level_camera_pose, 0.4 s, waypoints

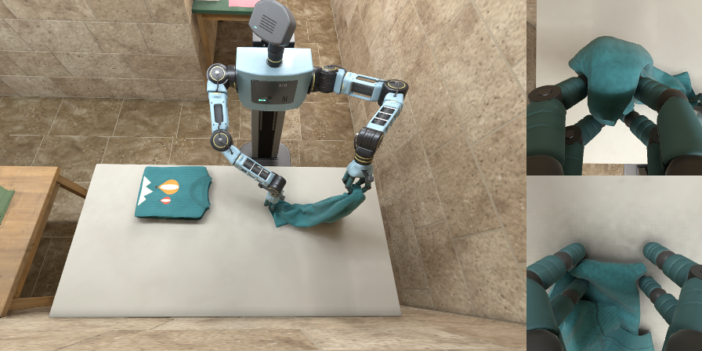R 92 1211 393, 0 100 -1, 50 1 87, 50, tips 19 -33 131, 19 33 131, -19 33 131, -19 -34 131. L 371 855 320, 0 87 -50, -100 0 0, 1, tips 19 5 130, 19 -12 131, -19 -2 131, -19 6 131. Base. Camera 1226, 3 91 40, 100 -3 0
R523803348500600499550501587050t500500500i500500500m500500500r500500500 L593714330500587450400500500001t500500500i500500500m500500500r500500500 B500500500

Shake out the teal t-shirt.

R523803348500600500550500587050r500500501 L593714329500587450400500499000t500462466i500551445m500547441r500452442
